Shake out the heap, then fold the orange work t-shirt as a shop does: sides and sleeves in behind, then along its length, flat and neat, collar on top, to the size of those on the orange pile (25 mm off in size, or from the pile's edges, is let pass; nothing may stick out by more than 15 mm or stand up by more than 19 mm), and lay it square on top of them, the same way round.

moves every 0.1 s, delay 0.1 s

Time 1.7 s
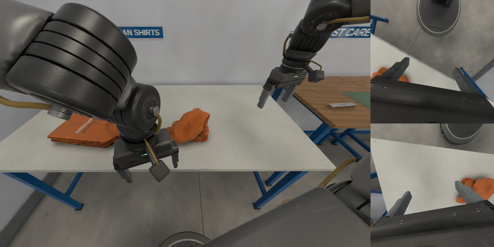C543 R584572356500600500406500466110e615490301 L479584294500600500406500466110e419497287 E480543

hold
R500498500 L500498500
R500493500e500494500 L500494500e500494500
R500487500e500487500 L500487500e500487500
R500481499e500481500 L500481499e500481500
R500476499e499478499 L500476499e500478499
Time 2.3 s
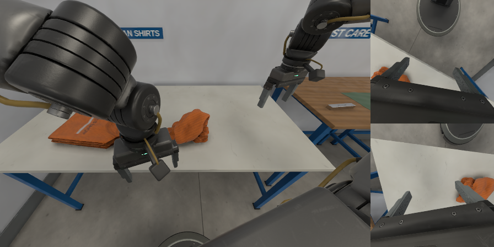C543 R584571356500600500406500466110e614489301 L479584294500600500406500466110e419495287 E480543

R500472500e498476498 L499473500e499475497
R499475500e499477499 L499475500e499477498
R499478500e500478500 L500478500e500478500
R500479500e500478501 L500479500e500479501
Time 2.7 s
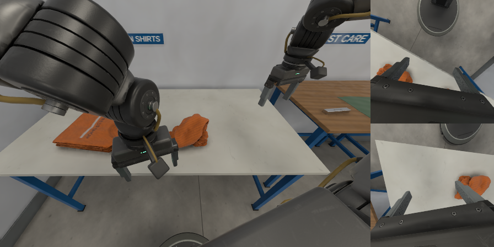C543 R584570356500600500406500466110e614488301 L479582294500600500406500466110e419494286 E480543

R500479500e500478500 L500479500e500478500
R500480499e501479500 L500480500e500479501
R500477499e500478500 L500477500e500478500
R500478500e500478500 L500478499e500479501
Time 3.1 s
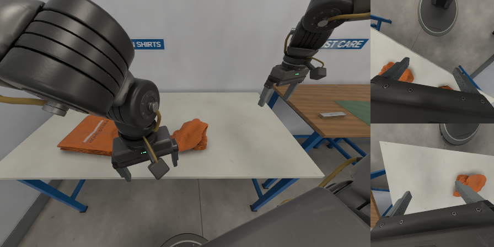C543 R584570356500600500406500466110e614488301 L479583294500600500406500466110e419495286 E480543

R499478500e500478500 L500478499e500478500
R500479500e500479501 L500479500e500478500
R500478500e500478500 L500478501e500478500
R500479500e500479500 L500479500e500479500
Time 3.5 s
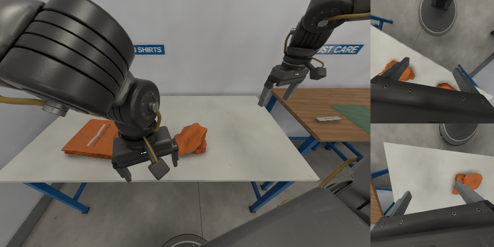C543 R584570356500600500406500466110e614488301 L479583294500600500406500466110e419495286 E480543

R500478499e500479500 L500479499e500479500
R500479499e501479500 L499479499e500479500
R499483500e502481502 L500483500e500481502
R499489500e502485503 L500488500e501486503
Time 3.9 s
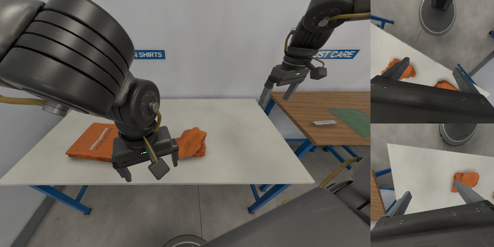C543 R584570356500600500406500466110e614488301 L479583294500600500406500466110e419495286 E480543

R500495500
hold
hold
hold
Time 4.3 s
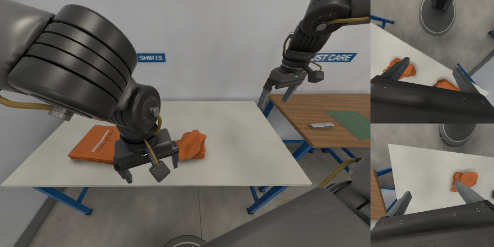C543 R584572356500600500406500466110e614490301 L479584294500600500406500466110e419497287 E480543

hold
B501500499
B507500491
B518500476
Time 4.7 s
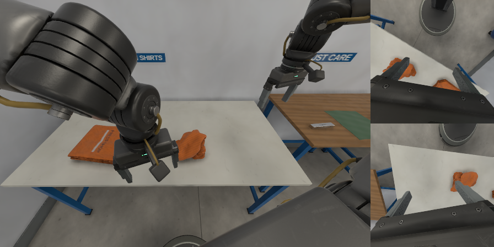C543 R584571356500600500406500466110e615490302 L479584294500600500406500466110e419497288 E480543

R501501502 B531499457
B541498443
L501501506 B548497433
R502502503 B551497431
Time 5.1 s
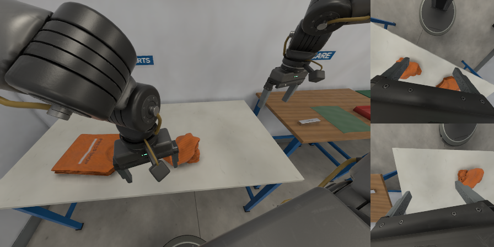C543 R584571356500600500406500466110e616490301 L479584294500600500406500466110e420497292 E480543

L502500500 B550497433
B545497439
B536498450
B525499466
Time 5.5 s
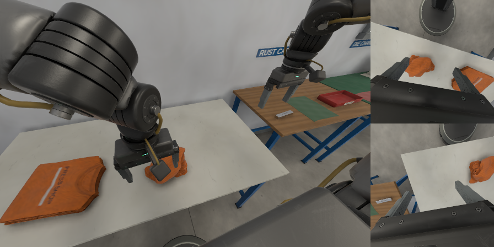C543 R585572355500600500406500466110e616490300 L479584294500600500406500466110e420497289 E480543

R499498498 L499499497 B512499485
R497498497
hold
hold
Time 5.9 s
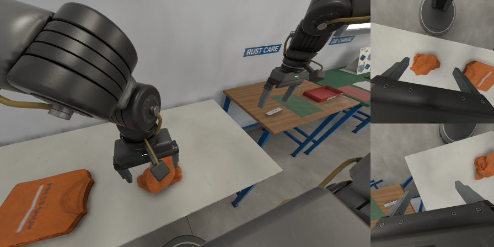C543 R584572356500600500406500466110e614490301 L479584294500600500406500466110e419497286 E480543

R500499500
hold
hold
hold
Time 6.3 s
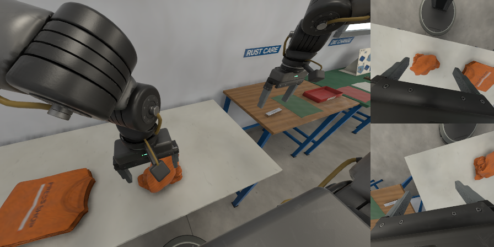C543 R584572356500600500406500466110e614490301 L479584294500600500406500466110e419497287 E480543

hold
B500500500 E501501
E516506
E544516
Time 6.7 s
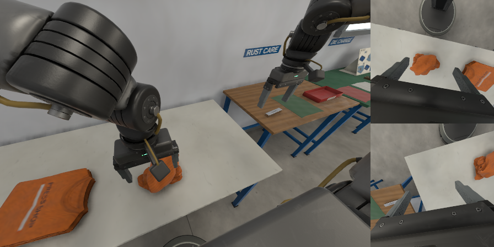C543 R584571356500600500406500466110e615490301 L479584294500600500406500466110e419497288 E480543

E574526
E590533
E584530
E557521
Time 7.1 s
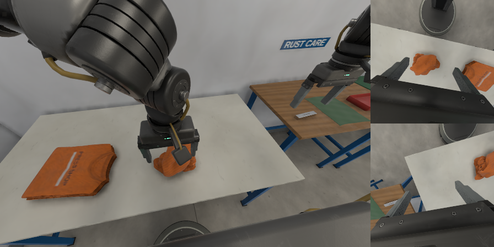C549 R616570328500600500400500494110e630488267 L498582298500600500400500494110e438495309 E496549

hold
hold
hold
hold
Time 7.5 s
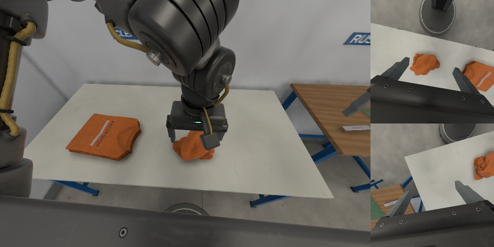C552 R629569311500600500400500509110e633487249 L507581299500600500400500509110e450494318 E505552

hold
hold
L498501502500497500500
L497503504500495500500
L495505507500491500500
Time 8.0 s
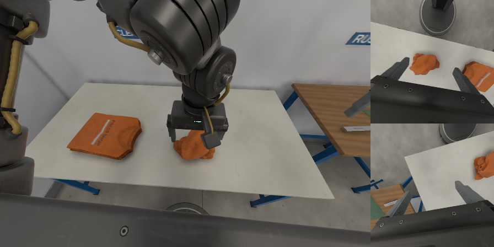C552 R629569311500600500400500509110e633487249 L507582300500600500400500505110e450494318 E505552

L493506509500488500497
L491508512500485500500
L490509513500483500496
L490510513500482500500
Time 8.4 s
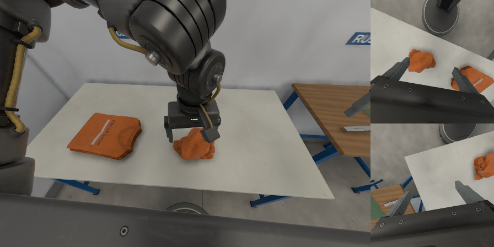C552 R629569311500600500400500509110e634487249 L504585304500600500401500485106e446497321 E505552

L490510513500482500500
L491510513500482500500
L491510513500482500497
L491510512500482500500
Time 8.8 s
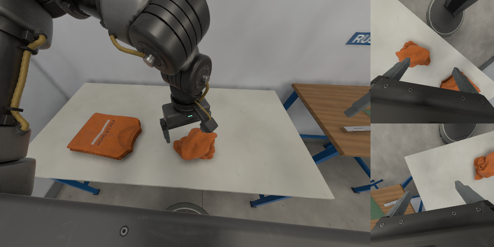C552 R629569311500600500400500509110e633487249 L500589310500600499408500460103e442502324 E505552

L491510512501482500500
L492511512501483500500
L492512512500483500500
L492511512500482500500
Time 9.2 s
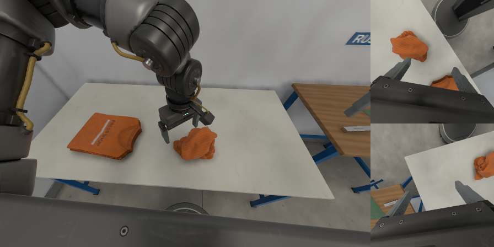C552 R629569311500600500400500509110e634487249 L497594315500600500421500438103e439506327 E505552

L492512512500482500496
L492512512500482500500e493507504
L493512512500482500495e494508504
L493512511501483500500e495508504
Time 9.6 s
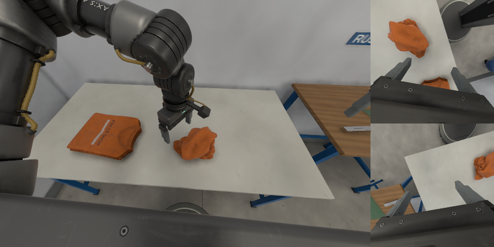C552 R629569311500600500400500509110e634487249 L494599320500600500440500420098e436510329 E505552

L494513510501483500500e496505502
L494512511500482500500
L495512511500482500497
L494513511500482500500
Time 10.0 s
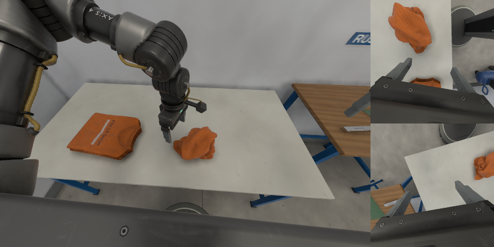C552 R629569311500600500400500509110e633487249 L491604324500600500462500407095e434513330 E505552

L495514510500482500500
L495513510500482500500
L496513510501482500497
L497513510501482500500
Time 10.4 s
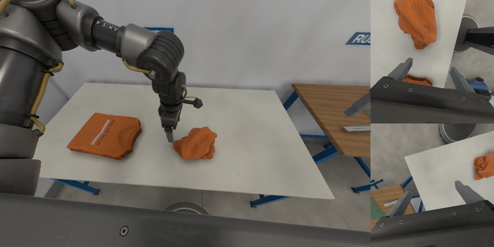C552 R629568311500600500400500509110e634487249 L489609328500600500487500401092e433518332 E505552

L497514509500483500497
L497515509500483500500
L496515509500482500500
L496515509500482500500
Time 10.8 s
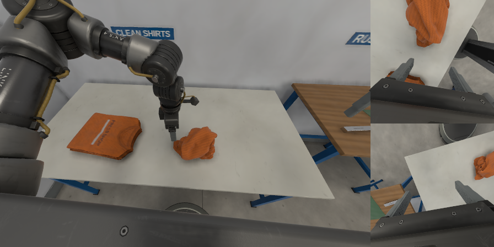C552 R629569311500600500400500509110e633487249 L488616332500600500513500401089e432524334 E505552

L497515509500482500496
L497515509501482500500
L497515509501482500497e498511503
L497516509500482500500e499512503
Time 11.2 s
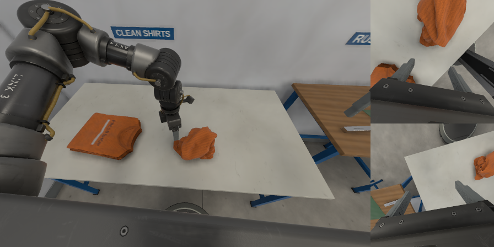C552 R629569311500600500400500509110e633487249 L487622336500600500538500407082e431529336 E505552

L498516509500483500500e499512503
L497517508500483500500e498515503
L497517508501483500496e499513502
L498517508501482500500
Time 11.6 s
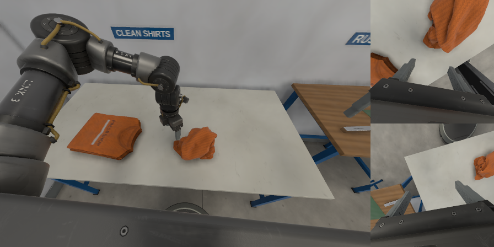C552 R629569311500600500400500509110e634487249 L486629340500600500560500420078e430535337 E505552

L498516508500482500500
L498517508500482500500
L498518509500482500495
L498519508500482500500
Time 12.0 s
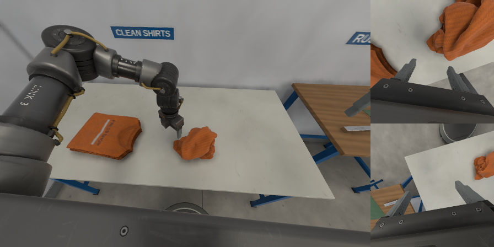C552 R629568311500600500400500509110e633487249 L485636343500600499578500438073e431541338 E505552

L498518507501483500500
L499518507501483500500
L499518507500482500496
L499519507500482500500
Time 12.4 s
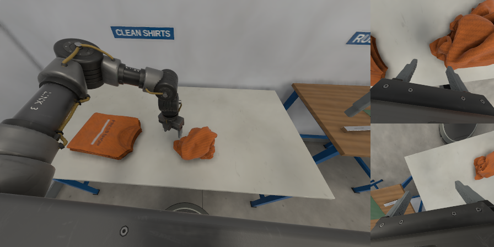C552 R629568311500600500400500509110e633487249 L484643346500600499591500460069e431548338 E505552

L499519507501482500500
L500518507501484500500
L500515505500486499497
L500511504500490499500
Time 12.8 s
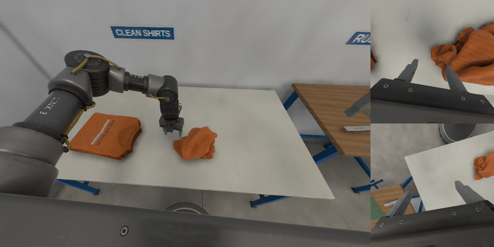C552 R629568311500600500400500509110e633487248 L484651349500600500598500482066e431554338 E505552

L500508503500493500500
L500504501500496500500
hold
hold
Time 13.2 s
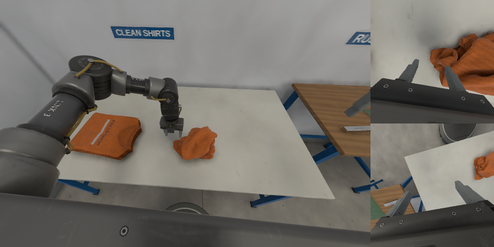C552 R629568311500600500400500509110e633487249 L484653350500600499599500489066e431556338 E505552

hold
L500504499
L501509499501500500496
L501516498
L501521499500500500493
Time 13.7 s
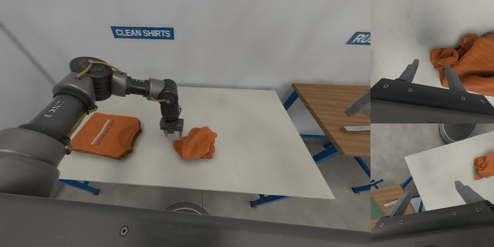C552 R629568311500600500400500509110e633487249 L485655349500600500599500489066e432559338 E505552

L502526498
L502529497500500500497
L502528496
L502524498501501500500
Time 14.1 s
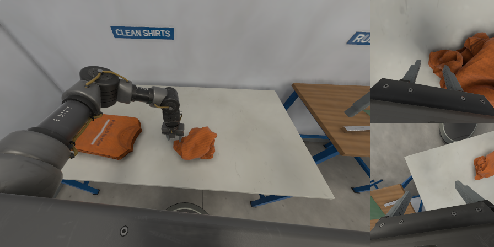C552 R629568311500600500400500509110e633487249 L485666348500600500599500489056e434567337 E505552

L501517498
L500513498e505506499
hold
L500502500
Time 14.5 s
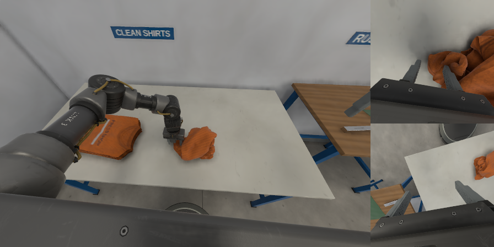C552 R629568311500600500400500509110e633487249 L486673348500600500599500488056e436570336 E505552

hold
L500500500
L500500500
L500502500
L500504500
L500505500
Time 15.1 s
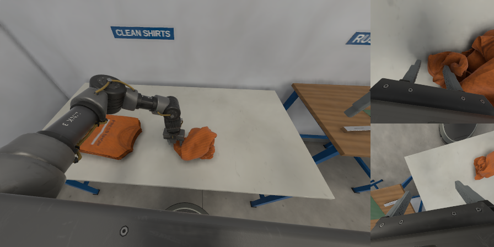C552 R629568311500600500400500509110e633487249 L486674348500600500599500488056e436571336 E505552

L500506500
L500506500
L499506500
L499506500
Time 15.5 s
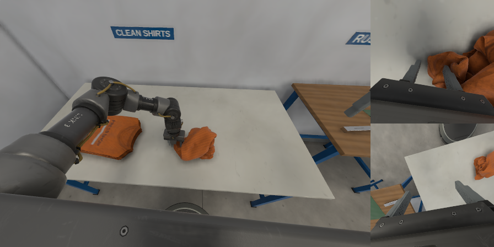C552 R629568311500600500400500509110e633487249 L486676348500600500599500488056e437572336 E505552

L500500500
hold
hold
L499501500
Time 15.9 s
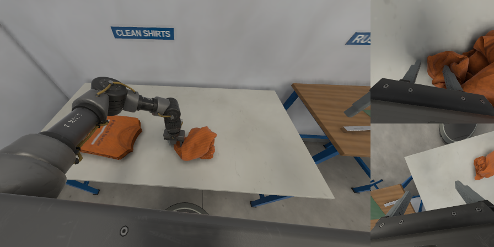C552 R629568311500600500400500509110e634487249 L486676348501600500599500488056e437572336 E505552

hold
hold
hold
hold
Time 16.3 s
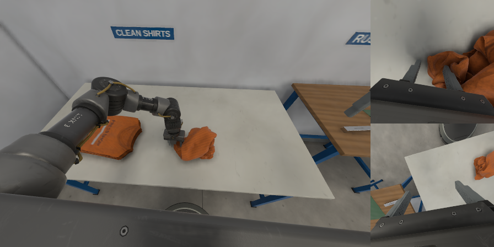C552 R629568311500600500400500509110e633487249 L486676348500600500599500488056e437572336 E505552

hold
hold
L500501500500500501490
L499501500
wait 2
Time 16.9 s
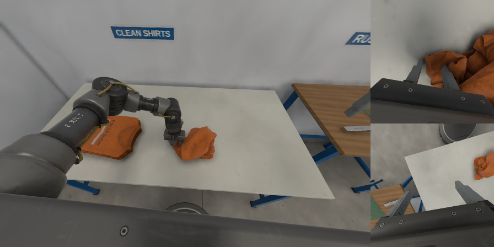C552 R629568311500600500400500509110e633487249 L486676348500600500599500488046e437572336 E505552

L499501500500500500491
hold
L499502500500500500497
hold
